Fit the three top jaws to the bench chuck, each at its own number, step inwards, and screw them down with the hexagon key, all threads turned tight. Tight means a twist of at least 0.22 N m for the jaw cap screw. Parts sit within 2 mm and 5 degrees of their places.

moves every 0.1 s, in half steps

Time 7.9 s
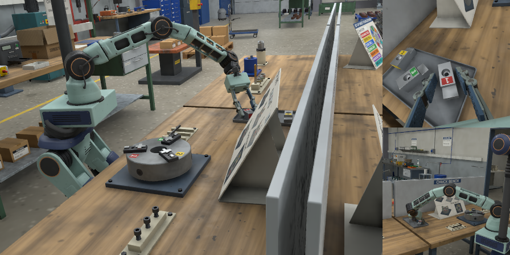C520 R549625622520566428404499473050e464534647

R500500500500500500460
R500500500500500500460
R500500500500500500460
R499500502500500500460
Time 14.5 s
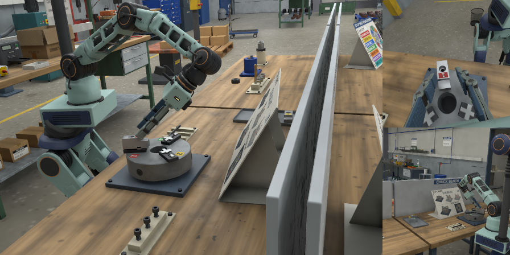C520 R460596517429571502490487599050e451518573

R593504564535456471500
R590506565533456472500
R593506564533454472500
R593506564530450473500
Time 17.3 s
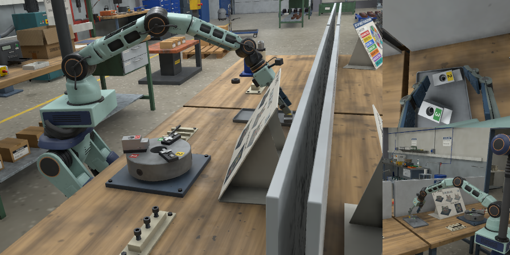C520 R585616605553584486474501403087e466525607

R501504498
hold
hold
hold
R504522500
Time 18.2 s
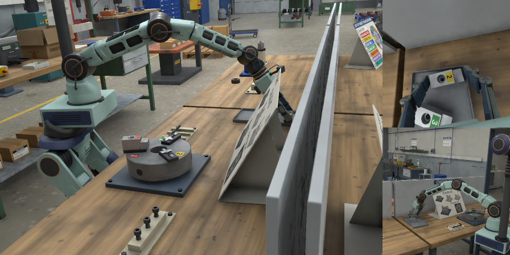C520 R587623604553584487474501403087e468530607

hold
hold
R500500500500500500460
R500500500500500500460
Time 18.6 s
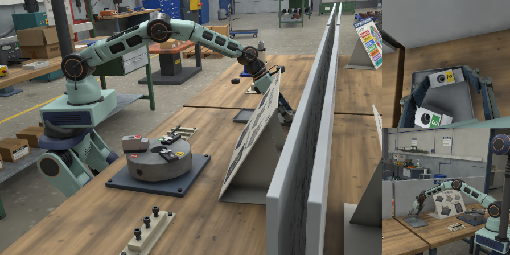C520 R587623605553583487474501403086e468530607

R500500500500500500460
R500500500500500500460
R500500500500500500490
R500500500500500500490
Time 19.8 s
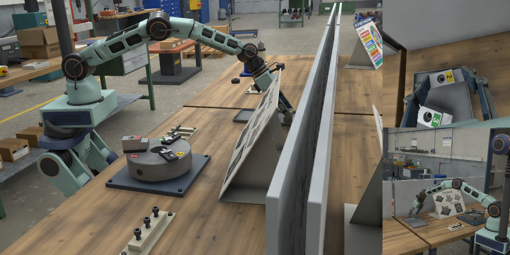C520 R587619604553584486473501404077e468529607

R479450480506512505500
R463434463510520507500
R450426454513526509500
R443418445515530510500
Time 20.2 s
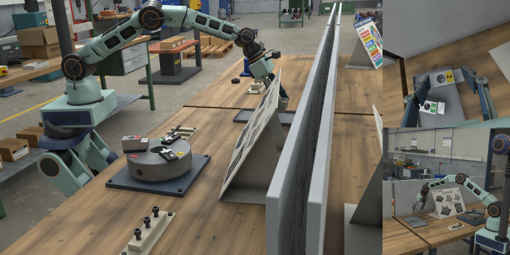C520 R578605596546587485457507410077e463518603

R441420444514532512500
R438426441514536512500
R430434434513540514500
R425444427513544514500
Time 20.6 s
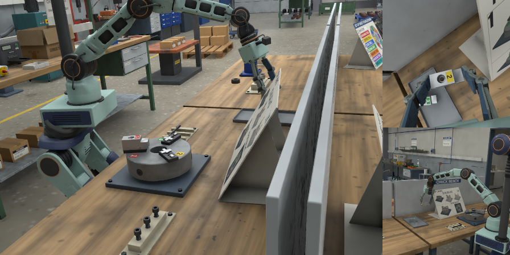C520 R564589583534593484434511426077e455508598

R423456426511548513500
R419466422509550514500
R417476421509550514500
R417486421506552514500
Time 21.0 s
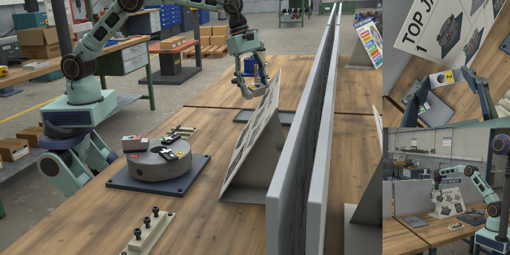C520 R547583566518596481411508456077e449502594

R415494417504554513500
R416496420502552513500
R414498419502552514500
R416500420498552512500
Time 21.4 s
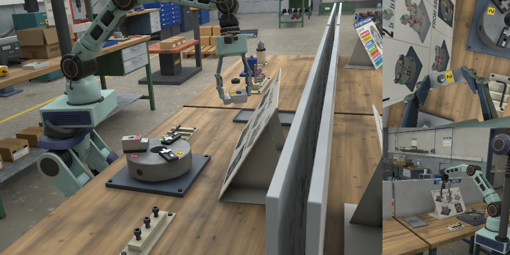C520 R531582551502598479401500489077e445500590

R416502418494552512500
R414500419492552511500
R416502420492552511500
R416506420489552512500
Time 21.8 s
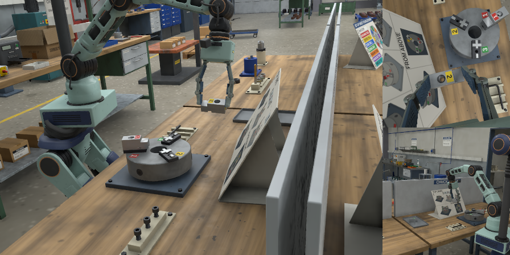C520 R510583531483596477406491533077e444500586

R418510423487550511500
R418514423484550510500
R420518424481548510500
R422526425481544510500
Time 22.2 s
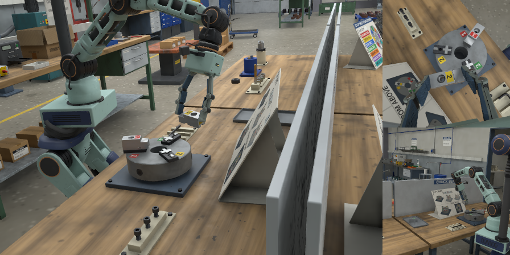C520 R492587514466590475426491566077e445504581

R423532426479542509500
R432530435480538508500
R445528446483532507500
R460528461487522504500
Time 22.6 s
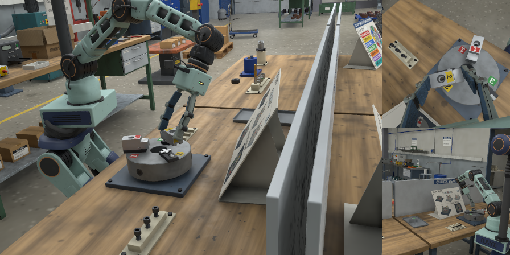C520 R479594500454585474447497585077e447510576

R474526475492514503500
R488518489495506502500
R497510496
hold
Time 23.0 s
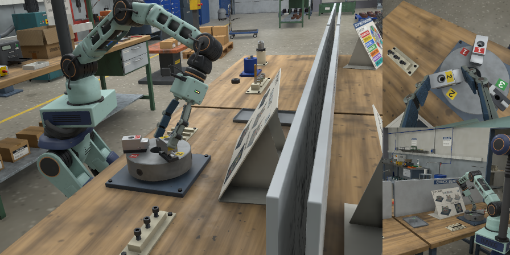C520 R476598498452583473450499587077e448513574

R502500501500500500500
hold
hold
R501502503
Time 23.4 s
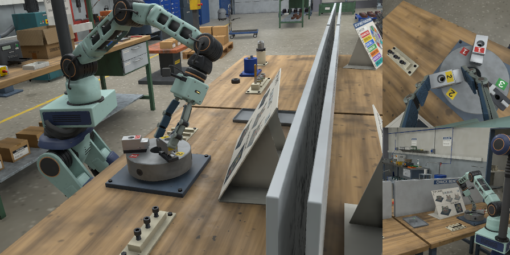C520 R476598498452583473451499587077e448513574

R501506503502500501500
R501508503501500503500
R500508500
R500508500
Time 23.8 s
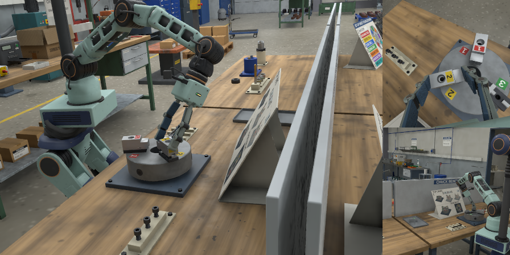C520 R476600498451583474451498587077e449514574

R500508500
R500508500
R500508500
hold
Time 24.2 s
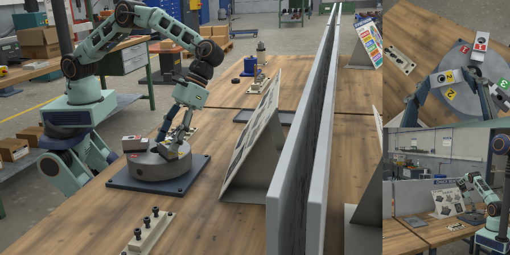C520 R476601498451583473451498587077e449515574

hold
R500502500500500500510
hold
hold
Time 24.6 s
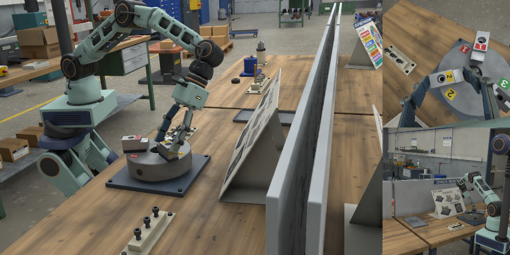C520 R476602498451583473451499587087e449515574

hold
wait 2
R513476514500506496500
R529458531498516487463
R549468557494532477500
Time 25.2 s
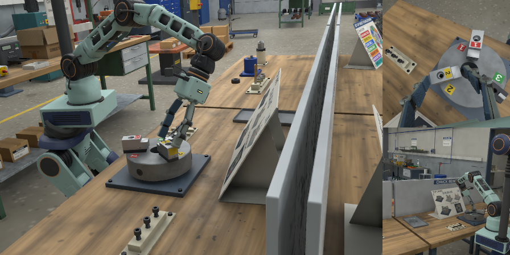C520 R480597501453585475455501590087e449513575

R560496579494548468500
R569506588496556464500
R566506589500558466500
R569506588501560467500
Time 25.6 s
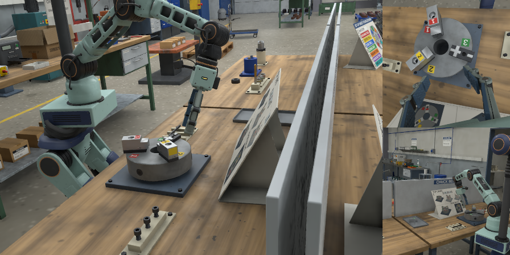C520 R492596517466593486490511599087e449509581

R569506588505560469500
R570506591509562471500
R569506588509564473500
R569506588512564477500
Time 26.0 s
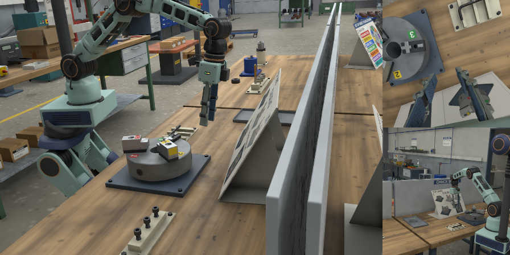C520 R509598539486599503544503590050e448505585

R569504588516562479500
R568504590519562481500
R568506590523562483500
R571506589524564485500e504494522
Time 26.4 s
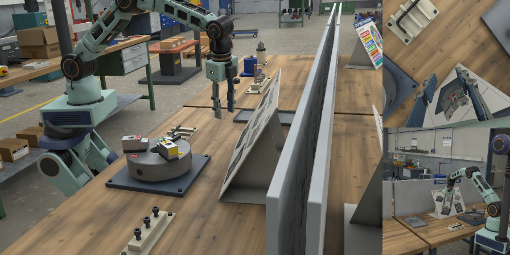C520 R524598559504598519579485559050e449504590

R571504589527562487500e506496523
R568506590531560489500
R567508587533560493500
R570510591537558494500
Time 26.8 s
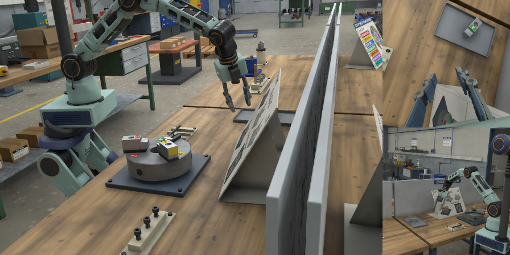C520 R539600578523592533595472512050e450504594

R570514591538556497500
R567518587539554498500
R567524587541552499500
R565528583544548503500
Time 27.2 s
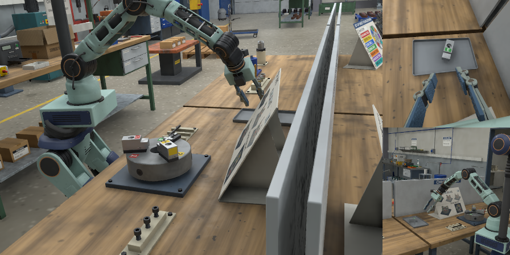C520 R552602596538581544592474470050e454507596

R563534582545544505500
R557534573541538503500
R550534564537532503500
R538532544526522502500
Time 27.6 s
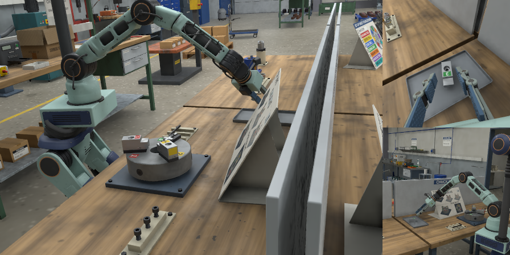C520 R565609613550568554577493437050e460516596

R525532529515512501500
R512524515507506499500
R503514506
R502504501
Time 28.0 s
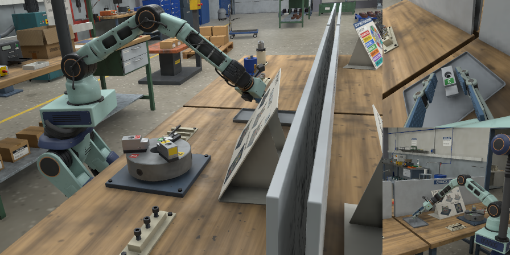C520 R570615619554563557572502430051e462520595

hold
hold
hold
R505520503
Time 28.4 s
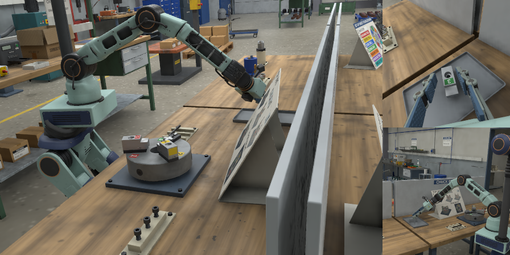C520 R570615619554562557572501430050e462521595

R511538506
R511542508
R510530507
R506518505
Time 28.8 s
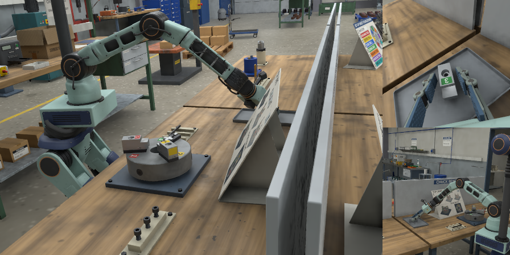C520 R573623620554562557572501430050e465527595

R503510504
hold
R500500500
R500500500500500500460
R500500500500500500460
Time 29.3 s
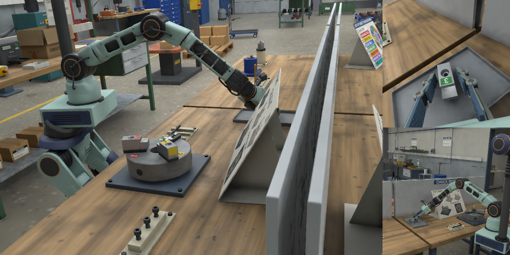C520 R573624621554562557572501430049e466528595

R500500500500500500460
R500500500500500500461
hold
hold
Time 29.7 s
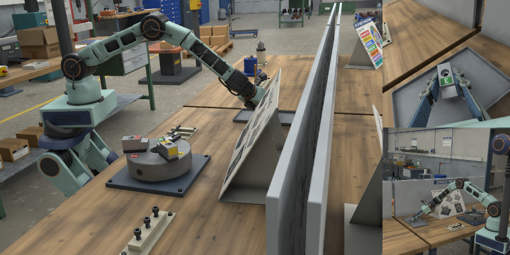C520 R573624621554562557572501430032e466528595

hold
hold
R500486500
R497472496
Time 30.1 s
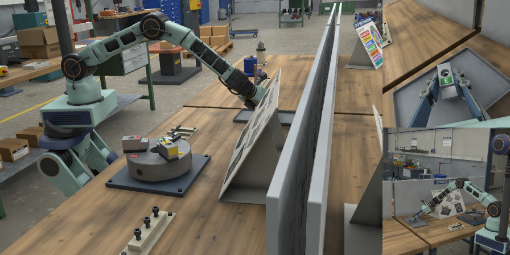C520 R573622621554562557572501430032e465527595

R488462489
R474460475500498500500
R457454457500496500500
R442450443500494500500
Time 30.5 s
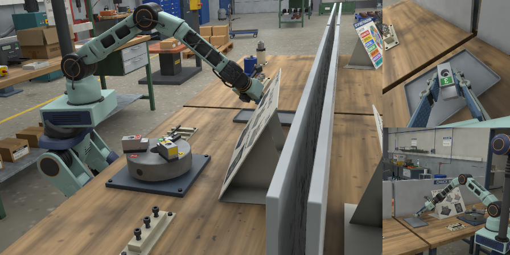C520 R566613614553562557573501431032e461519593

R431452433500494500500e460448477
R426456430501494503500
R423464431501494503500
R422472425499492502500
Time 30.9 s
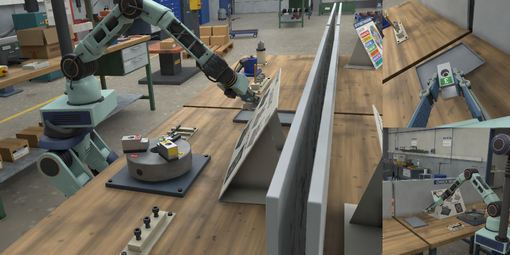C520 R550604598551563559575501434032e451508587

R420478424500492500500
R420484424502492501500
R420488424501494503500
R419492422499494502500
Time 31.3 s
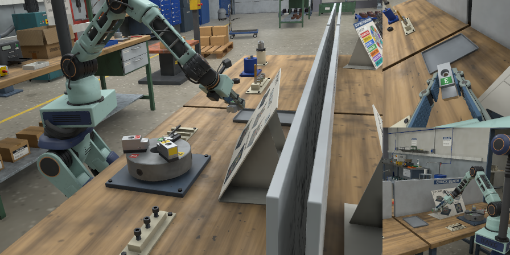C520 R533601582549563561578501437032e443502580

R418492423500492500500
R417494421500492500500
R417496421502494501500
R418494423502494501500
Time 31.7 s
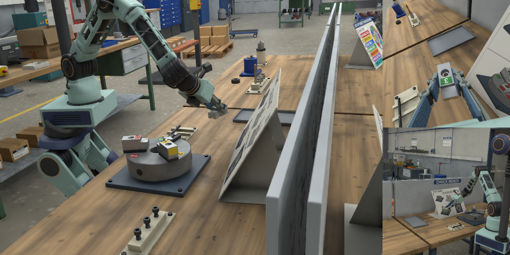C520 R515599565546562563581501441032e436501572

R419494422499494502500
R421494423499492502500
R419494422500492500500
R420496424502494501500
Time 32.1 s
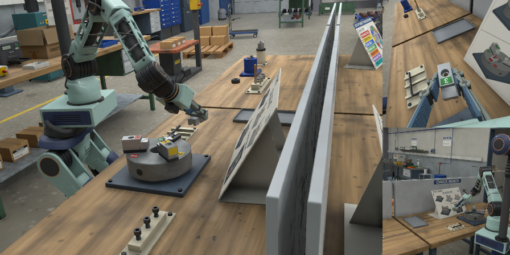C520 R500598550543563565583500445032e430503564

R422496425502494501500
R423494426500494500500
R430494434500496500500
R441496444500496500500
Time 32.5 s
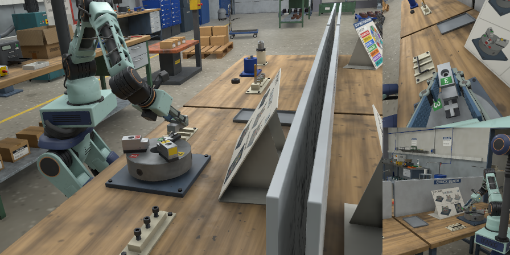C520 R481597532541562567585500448032e425507556

R456506459
R473514474500498500500
R487512486
R496508495
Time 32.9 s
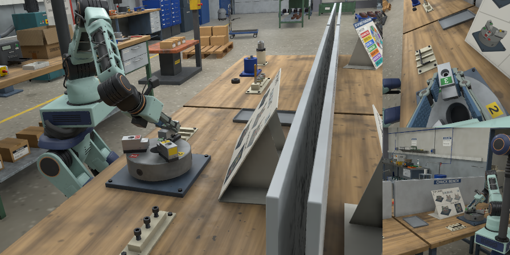C520 R476599527540562568586500449032e422510551

R500504500
hold
hold
hold
R501500498501500498500
